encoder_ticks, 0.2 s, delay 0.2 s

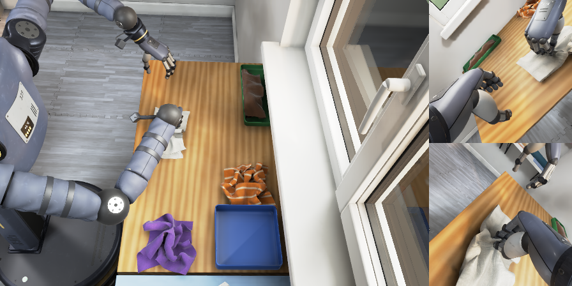R joints 61 1 -72 76 75 -64 -29, 469 177 776, 0 2 -100, -7 100 2, 0, tips 15 37 123, 22 49 125, 3 46 124, -13 47 122, -27 49 109. L joints 58 96 -70 126 74 -43 23, 427 370 852, 0 -3 -100, -97 25 -1, 56, tips 15 -12 124, 21 -82 125, 4 -82 125, -13 -83 122, -27 -85 109. Torso joints 590. Base. Camera 577 -668 1846, 4 59 -80, 100 0 5
2741,2057,1230,2913,2901,1322,1719,0,15,37,123,22,49,125,3,46,124,-13,47,122,-27,49,109,2712,3143,1257,3481,2891,1556,2309,56,15,-12,124,21,-82,125,4,-82,125,-13,-83,122,-27,-85,109,590,0,0,2048

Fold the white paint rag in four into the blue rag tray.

2743,2057,1231,2915,2900,1320,1721,0,20,73,104,18,26,113,5,37,119,-13,47,122,-27,49,109,2712,3143,1257,3481,2891,1555,2309,56,15,-11,124,21,-83,125,4,-83,125,-13,-83,122,-27,-85,109,590,0,0,2048
